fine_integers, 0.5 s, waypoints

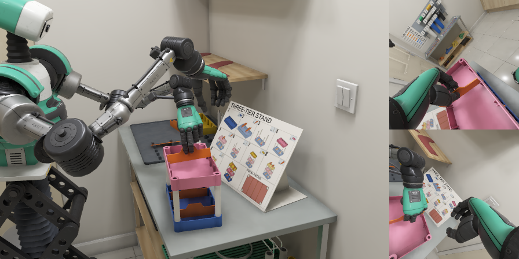R 553 -176 398, 12 11 -99, 75 64 16, 29, tips 15 25 124, 21 69 125, 4 69 125, -12 70 122, -28 72 109. L 499 -60 219, 9 -1 -100, 2 100 -1, 0, tips 15 -40 125, 23 -55 125, 6 -54 125, -10 -43 56, -22 -42 51. Base. Camera 380 -1168 694, 12 93 -34, 99 -14 -4
55260,-17585,39783,12845,27863,2252,2940,1510,2484,12448,2093,6904,12512,410,6944,12489,-1242,7009,12169,-2751,7212,10938,49855,-6042,21944,282,30466,-165,0,1543,-4045,12472,2315,-5452,12536,586,-5371,12544,-1000,-4267,5598,-2184,-4178,5117,0,0,0

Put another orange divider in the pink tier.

55263,-17594,39808,12885,27851,2184,2977,1514,2490,12449,2091,6904,12552,407,6897,12539,-1244,7003,12172,-2744,7197,10937,50075,-6017,20382,282,31085,-192,0,1738,-5069,12130,2199,-4856,12321,552,-4808,12266,-1049,-4220,5643,-2147,-4177,5117,-3,-15,-9
